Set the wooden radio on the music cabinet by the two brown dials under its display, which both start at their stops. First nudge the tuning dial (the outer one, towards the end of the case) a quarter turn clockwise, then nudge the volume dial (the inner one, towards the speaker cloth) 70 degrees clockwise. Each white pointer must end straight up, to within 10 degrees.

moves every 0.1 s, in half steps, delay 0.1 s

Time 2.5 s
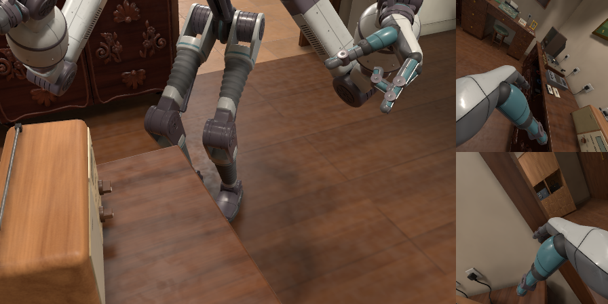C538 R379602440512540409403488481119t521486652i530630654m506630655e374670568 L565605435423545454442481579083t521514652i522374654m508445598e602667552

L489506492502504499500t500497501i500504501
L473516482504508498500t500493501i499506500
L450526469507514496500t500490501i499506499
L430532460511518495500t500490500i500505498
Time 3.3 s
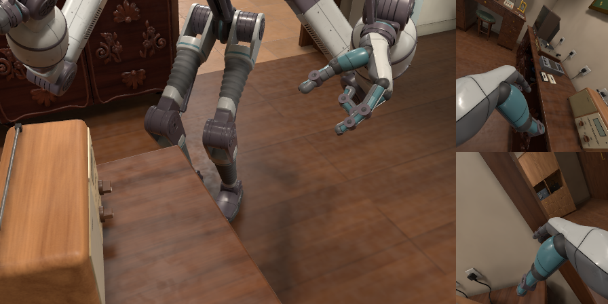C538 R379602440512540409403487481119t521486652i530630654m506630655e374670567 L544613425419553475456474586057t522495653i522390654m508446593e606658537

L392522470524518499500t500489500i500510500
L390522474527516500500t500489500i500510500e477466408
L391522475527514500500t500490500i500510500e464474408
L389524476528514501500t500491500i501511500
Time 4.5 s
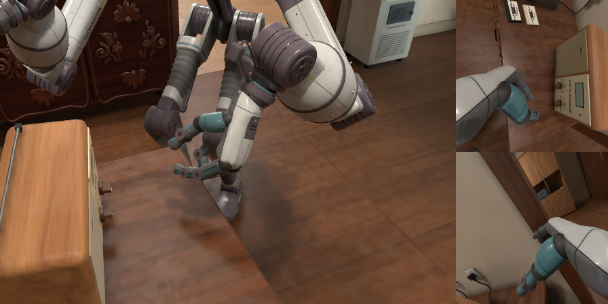C538 R379602440512540409403488481119t521486652i530630654m506630655e374670567 L479633412416548526479427565010t522464653i523421655m508446593e573650493

L443532485517500502500t500499500i500501500m500499500
L459524490512500501500t500496499i500504499m500500499
L477514494506500499500t499505502i499494502m500500502
hold
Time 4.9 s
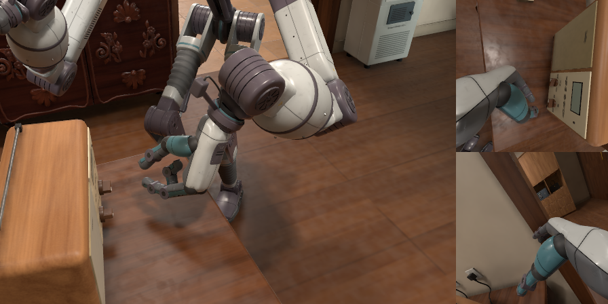C538 R379602440512540409403488481119t521486652i530630654m506630655e374670567 L469639409416544533480420556002t522458652i524426653m508446591e565651489

hold
hold
L497500499
L484508499
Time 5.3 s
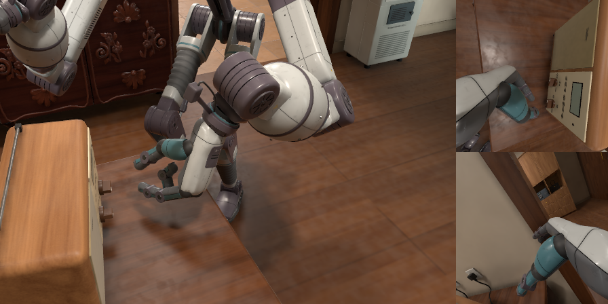C538 R379602440512540409403488481119t521486652i530630654m506630655e374670567 L468639409416544533480420556008t521463654i523421655m508446593e564651489

L470514498
L461516495
L462514492
L461512495
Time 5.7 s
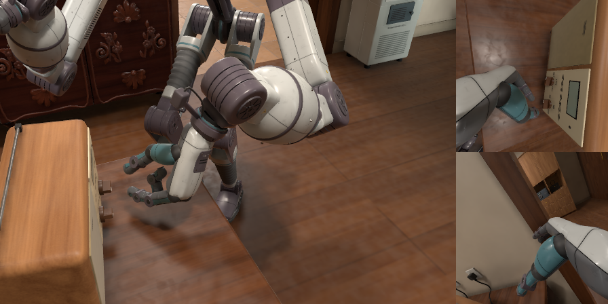C538 R379602440512540409403488481119t521486652i530630654m506630655e374670567 L461642408416544533480420556008t521463654i523421655m508446593e560652488

L463508494t500495500i500502500
L470504493t500492500i500506500
L478502496498498501500
L486500498493498499500t500493500i501506500
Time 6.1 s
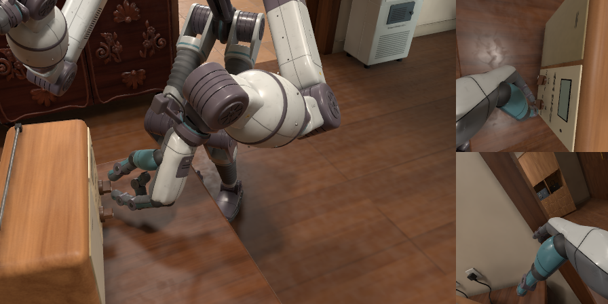C538 R379602440512540409403488481119t521486652i530630654m506630655e374670567 L455644407416544532480420556000t521456654i524425656m508446593e555652487

L491496500486498498500t500494499i500501499
L495496503476498497500t501496498i501506498
L497498504469498496500t502491496i502511496m500500497
L500498504464498496500t502493497i502511497m500501496
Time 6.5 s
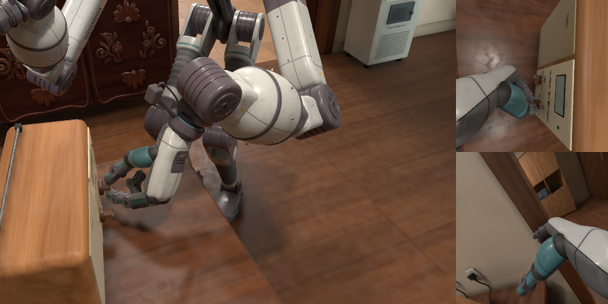C538 R379602440512540409403488481119t521486652i530630654m506630655e374670568 L454643407417550524477429567000t521453653i524428655m508446592e558654489

L500498504464498496500i501508498m500500496
L500498504464498496500t502494498i501505498m500500496
L498498505464498496500t502492498i501506498m500500496
L498498505464498496500t502493498i501505499m500500496
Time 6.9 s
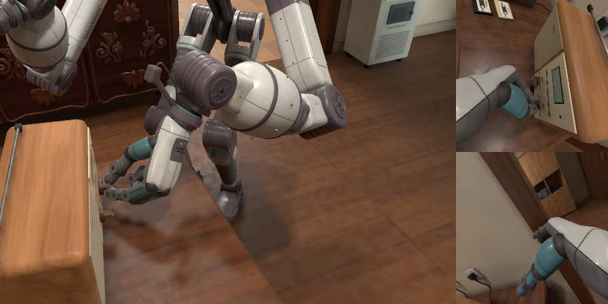C538 R379602440513540409403488481119t521486652i530630654m506630655e374670567 L454643407419557510474449582000t521454653i525429654m508446586e563657494

L498498505464498496500t502492498m500500496
L500500504464498496500t502493498m500500496
L500500504462498497500t502492498i501506498m500500496
L498500505463500499500t502493498i501505498
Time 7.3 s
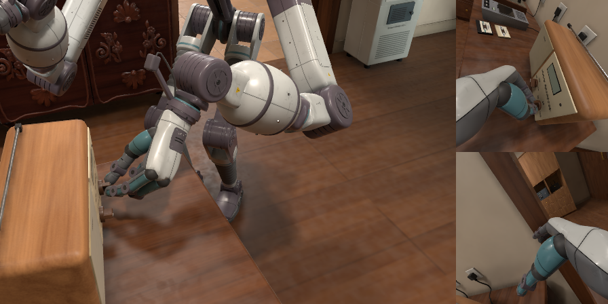C538 R379602440513540409403488481119t521486652i530630654m506630655e374670567 L454643407421561494472473592000t521454653i525429655m508446581e567660500

L498500505465500498500t502492497i501505498m500499498
L499500503464500496500t502490497i501507498
L499500503464500496500t502492498i500505499m500499499
L499500503470500498500e515514528
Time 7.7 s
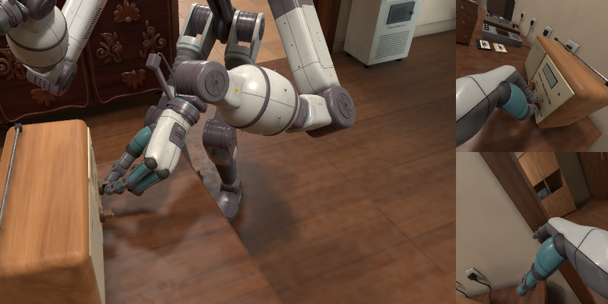C538 R379602440513540409403488481119t521486652i530630654m506630655e374670567 L454643408423560479472497596000t521454653i524430654m508445579e570664506

L499500503477500498500t502493498
Lt501498499i501502499
L502500499496500500500t500501500i501500500
L502500499i500499500
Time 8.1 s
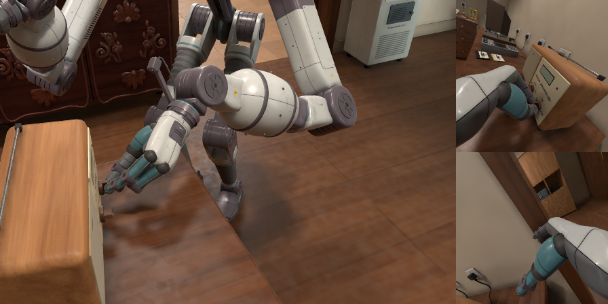C538 R379602440512540409403488481119t521486652i530630654m506630655e374670568 L454643408424559473472508596000t521456653i525430655m508444579e572665509

hold
Lt501500500i499498500
Lt501503500i500497500
Lt500507500i499494500m500502504
Lm500500505
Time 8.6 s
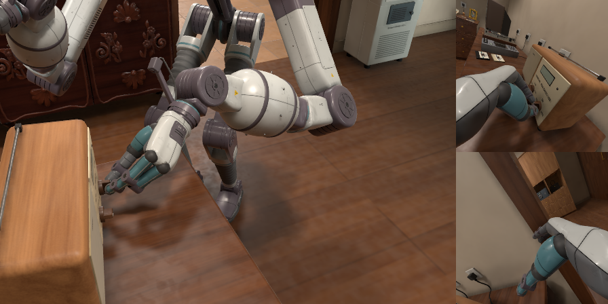C538 R379602440512540409403488481119t521486652i530630654m506630655e374670568 L454643408423558473472508596003t521459653i524426655m509445580e572665509

L510500497507500501500t500504500i499496500m500502506
L526500493522500504500m500500508
L536498483534498505500m500499505
L538496474539500505500m500498505
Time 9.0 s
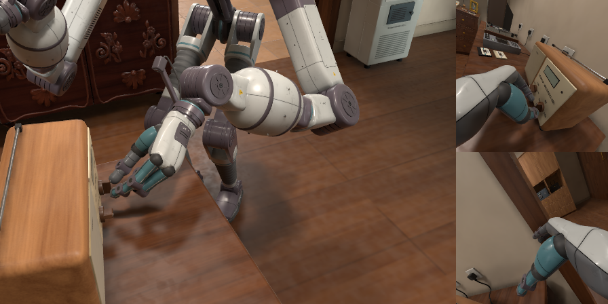C538 R379602440512540409403488481119t521486652i530630654m506630655e374670568 L458643407422559480472495596009t521463653i523422655m509446589e574662507

L531496464540500504500m500500503
L528496454538500503500m500500502
L523498452538502503500m500500502e489460447
L517498451538502503500e481458447
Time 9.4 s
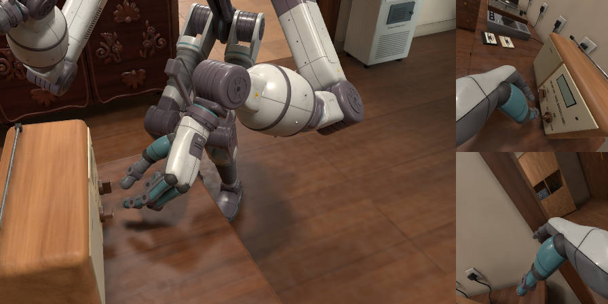C538 R379602440512540409403488481119t521486652i530630654m506630655e374670567 L464643399420560497473468591009t521463653i523422655m509445592e573655498

L510498454540502504500
L502500461540502504500
L501500472530500502500
L499500485
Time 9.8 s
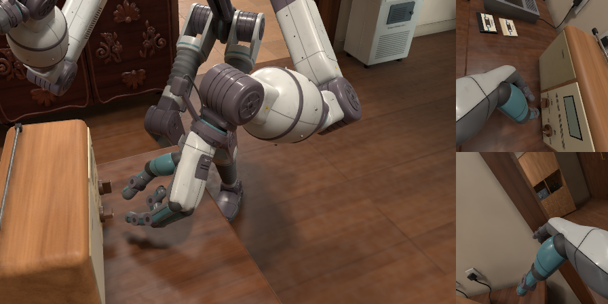C538 R379602440512540409403488481119t521486652i530630654m506630655e374670568 L465642392418555513475445580009t521463653i523422655m509445593e567649489

hold
L501500502
hold
hold
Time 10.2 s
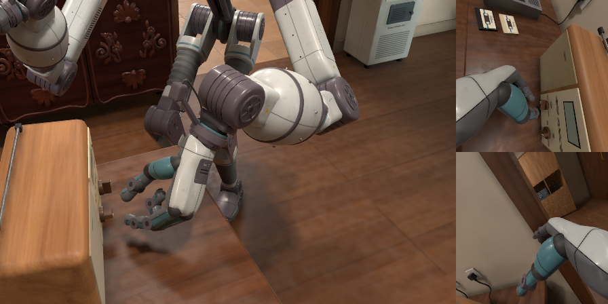C538 R379602440512540409403488481119t521486652i530630654m506630655e374670568 L465642392418556513475444579009t521463653i523422655m509445593e566649488

hold
L482504496
L467506492t500498500
L465506493t500495500i500504500
L477502494t500495500
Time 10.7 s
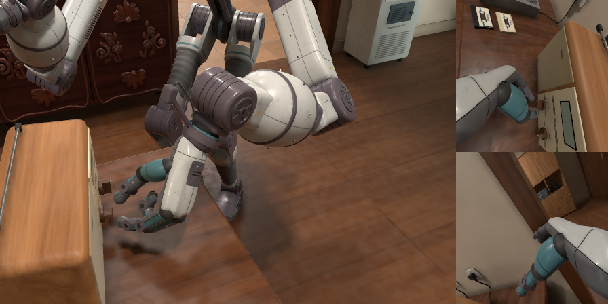C538 R379602440512540409403488481119t521486652i530630654m506630655e374670568 L460643391418556513475444579007t521461653i523422655m509445593e562649487

L487500497493498499500t500495500i500504500
L491498500484498499500t500495500i500499500
L495498503473498496500t500495500
L498498505466500495500t501498499i501504499
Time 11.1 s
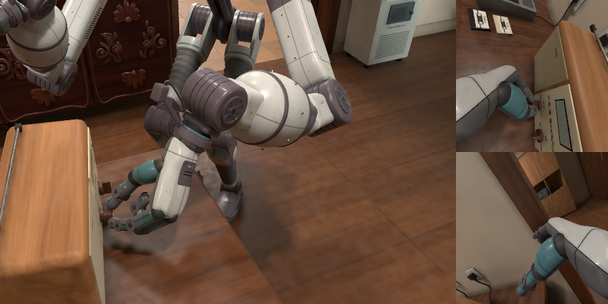C538 R379602440512540409403488481119t521486652i530630654m506630655e374670568 L458643390419558507473452584001t521456654i523423655m509445593e563650488

L498500505463500494500t501493497i502511497m500501497
L498500505462498497500t501488495i502516495m500501496
L498500505462498497500t501486495i502515495m500501496
L499500507462500497500i502511497m500500496e526522534
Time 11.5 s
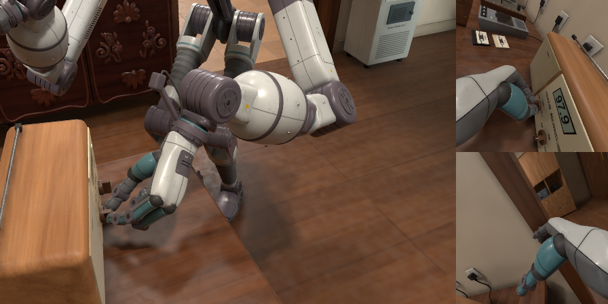C538 R379602440513540409403488481119t521486652i530630654m506630655e374670568 L458643390421561491471477593000t521454652i525430653m509446589e567655494

L501500506461500495500m500500496
L501502506462500497500t503486496m500500496
L498502505467500497500i501510496m500500496
L499502503476500497500t502489496i501508497m500500498
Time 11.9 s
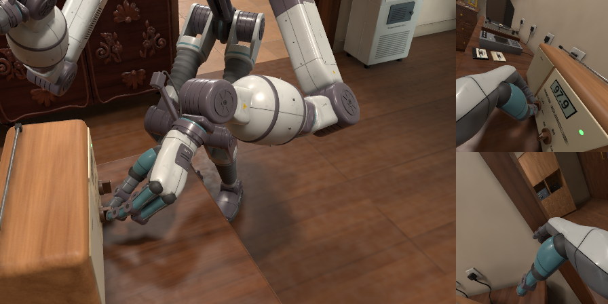C538 R379602440513540409403488481119t521486652i530630654m506630655e374670568 L458643391423559476471502596000t521454652i525431654m509446584e571659500

L501502502486500498500t501497499i501503499m500500501
Lt500501500i501500500m500500503
Li500499500m500500502
L502500499t500501500
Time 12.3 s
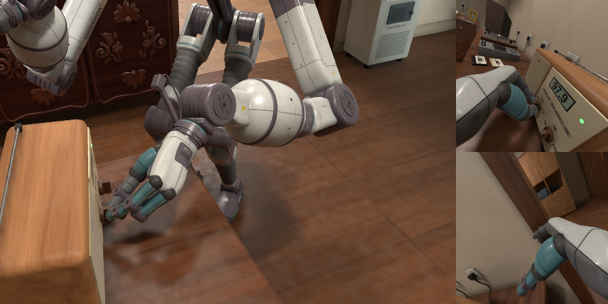C538 R379602440512540409403488481119t521486652i530630654m506630655e374670568 L458643391424558472471508596000t521456653i525429654m509446586e571660502

Li499499500
Lt500503500i499497500
Lt500504499i500496500
Li500498500
L505500502t501503500i500498500m500500503
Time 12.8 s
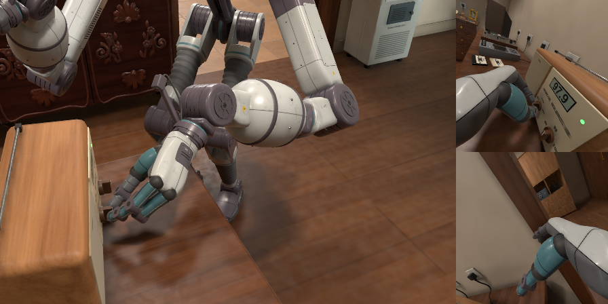C538 R379602440512540409403488481119t521486652i530630654m506630655e374670567 L458643391424558472471508595003t520459652i525426654m509446586e571660502

L518500504t501506501i499494501m500501504
L534498509t500509501i498490501m500501504
L552490514t500511501i498488501m500500503e552484514
L565482516t500511500i498488500m500499502e566476515
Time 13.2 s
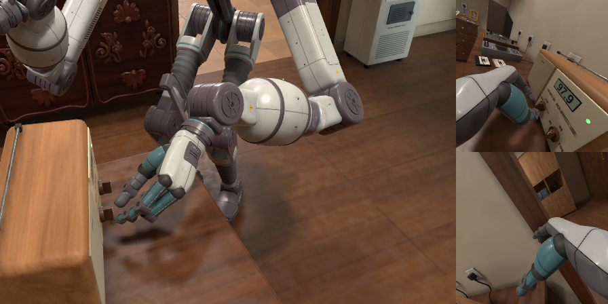C538 R379602440513540409403488481119t521486652i530630654m506630655e374670567 L464642392424558472471508595017t521468653i523416655m509447591e577659505

L574472518t500511500i498488500m500499502
L573466519t500512500i499489500
L567462517t501511500i500490500
L557464514
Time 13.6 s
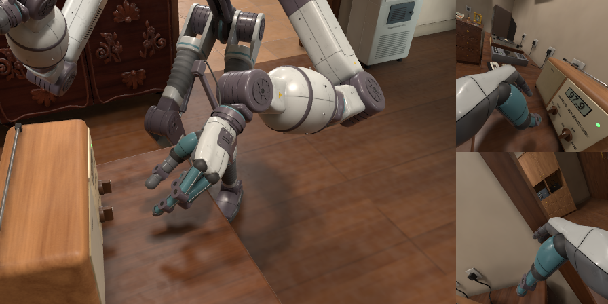C538 R379602440513539409403488481119t521486652i530630654m506630655e374671567 L479636396424558472471508595039t521483653i521401655m509446592e591653508

L541472510t500504500
L526482507
hold
hold
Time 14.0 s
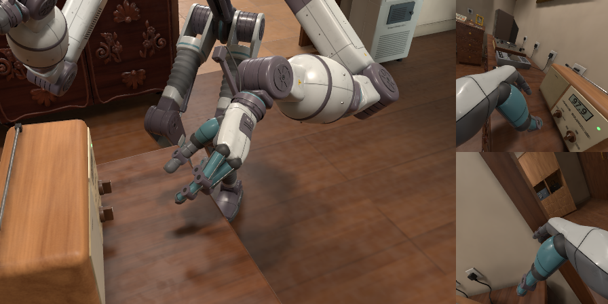C538 R379602440513540409403488481119t521486652i530630654m506630655e374671567 L485632398424558472471508595044t521487653i522398655m509446592e597650510

L499500498
hold
L500500500
hold
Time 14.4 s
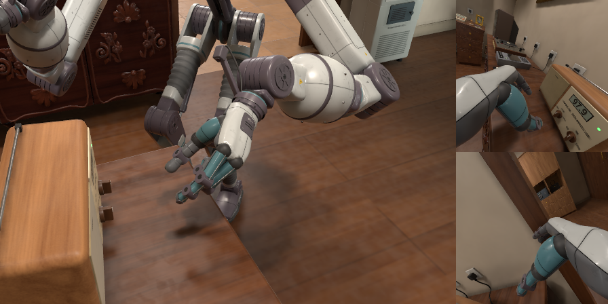C538 R379602440512540409403488481119t521486652i530630654m506630655e374671567 L485632398424558472471508595044t521487653i522398655m509446592e597650510

hold
hold
hold
hold
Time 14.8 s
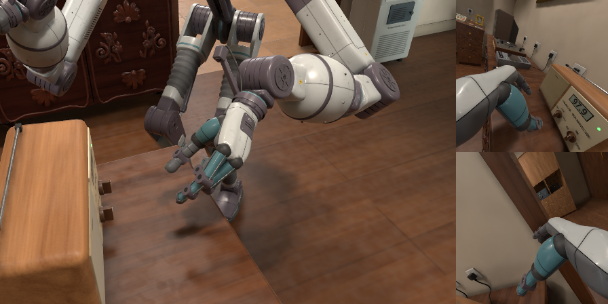C538 R379602440512540409403488481119t521486652i530630654m506630655e374671567 L485632398424558472471508595044t521487653i522398655m509446592e597650510

hold
hold
hold
hold
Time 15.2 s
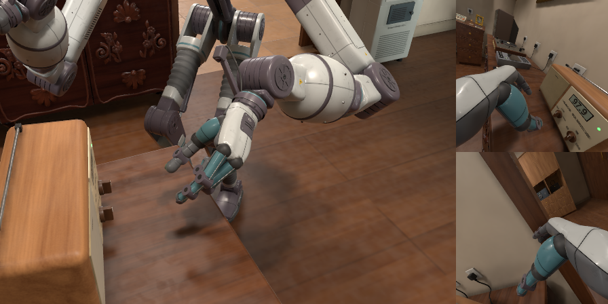C538 R379602440512540409403488481119t521486652i530630654m506630655e374671567 L485632398424558472471508595044t521487653i522398655m509446592e597650510

done
